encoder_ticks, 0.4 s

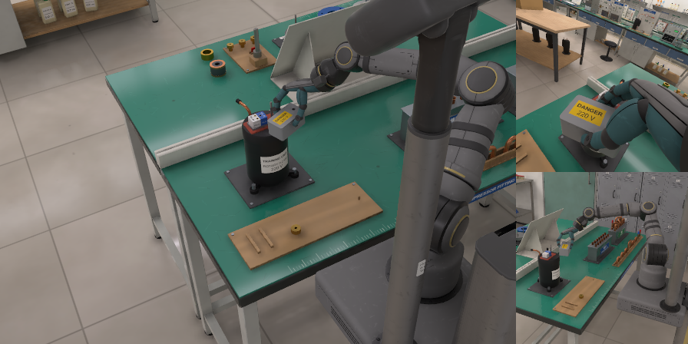R joints 70 54 84 100 -24 40 -1, 528 50 254, -14 48 -87, 95 32 2, 44, tips 12 10 105, 20 66 105, 6 67 106. Torso joints 582. Base. Camera -506 585 1099, 69 -30 -66, -45 -89 -7
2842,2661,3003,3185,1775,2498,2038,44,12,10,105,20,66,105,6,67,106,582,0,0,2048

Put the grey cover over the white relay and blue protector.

2662,2611,2877,3020,1774,2439,2262,29,14,22,104,19,60,105,5,61,104,582,0,0,2048
